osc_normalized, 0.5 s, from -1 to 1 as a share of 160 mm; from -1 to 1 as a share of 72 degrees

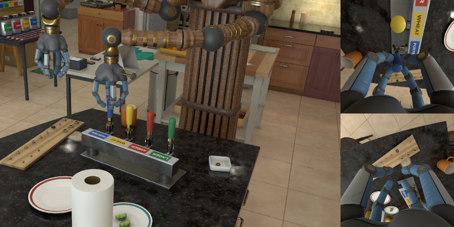R 783 -471 302, 0 0 -100, -31 95 0, 41, tips 0 -31 179, 30 0 179, 0 30 178, -31 0 179. L 783 -171 229, 0 0 -100, 74 67 0, 34, tips 0 27 179, 27 0 179, 0 -27 179, -27 0 179. Base. Camera 2074 653 860, -85 -36 -40, -42 90 8

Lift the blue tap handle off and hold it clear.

[0.000, 0.000, 0.000, 0.000, 0.000, 0.000, 0.58, 0.000, 0.000, 0.000, 0.000, 0.000, 0.000, 0.000, 0.000, 0.000, 0.000, 0.000, 0.000, 0.003, -0.003, -0.002, 0.004, 0.005, -0.715, 0.65, 0.000, 0.000, 0.000, 0.000, 0.000, 0.000, 0.000, 0.000, 0.000, 0.000, 0.000, 0.000, 0.000, 0.000, 0.000]
